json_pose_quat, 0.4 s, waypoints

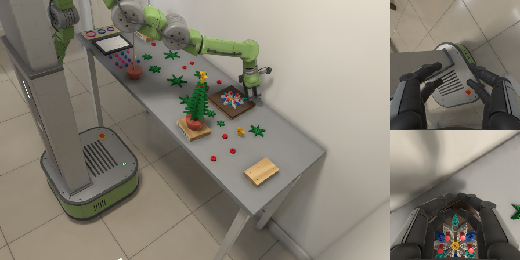R 616 -497 825, 30 -17 -94, -50 -87 0, 5, tips 18 -10 147, 18 11 147, -18 11 147, -18 -11 147. L -29 273 519, -33 -26 -91, 54 74 -41, 50, tips 18 33 147, 18 -33 147, -18 -33 147, -18 33 147. Base. Camera -320 -1008 1630, 52 45 -73, 75 -65 13
{"right": {"position": [0.616, -0.497, 0.825], "rotation": [0.046, 0.951, -0.255, 0.168], "gripper": 0.005, "thumb": [0.018, -0.010, 0.147], "index": [0.018, 0.011, 0.147], "middle": [-0.018, 0.011, 0.147], "ring": [-0.018, -0.011, 0.147]}, "left": {"position": [-0.029, 0.273, 0.519], "rotation": [0.119, -0.315, -0.924, 0.180], "gripper": 0.050, "thumb": [0.018, 0.033, 0.147], "index": [0.018, -0.033, 0.147], "middle": [-0.018, -0.033, 0.147], "ring": [-0.018, 0.033, 0.147]}, "base": [0.000, 0.000, 0.000]}

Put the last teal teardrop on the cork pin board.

{"right": {"position": [0.613, -0.494, 0.825], "rotation": [0.046, 0.950, -0.260, 0.169], "gripper": 0.003, "index": [0.018, 0.009, 0.146], "middle": [-0.018, 0.009, 0.146], "ring": [-0.018, -0.009, 0.147]}, "left": {"rotation": [0.119, -0.315, -0.924, 0.181], "gripper": 0.049}}
